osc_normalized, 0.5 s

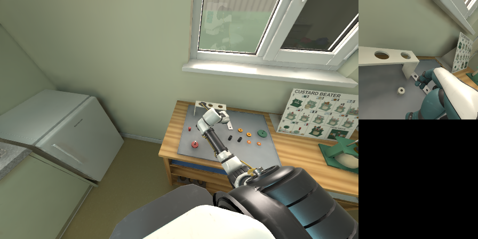R 434 -502 929, 21 -16 -96, 7 -98 18, 61, tips 15 4 125, 23 79 125, 6 80 125, -10 40 66, -21 39 59. Base. Head -25 48. Camera 63 -38 1542, 61 -28 -74, -42 -91 0

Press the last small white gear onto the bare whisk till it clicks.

[0.204, -0.133, -0.023, 0.239, 0.179, -0.491, 0.32, 0.000, 0.091, 0.000, 0.000, -0.034, 0.001, 0.000, -0.041, 0.000, 0.000, 0.000, 0.000, 0.000, 0.000, 0.000, 0.000, 0.000, 0.000, 0.000, 0.000]
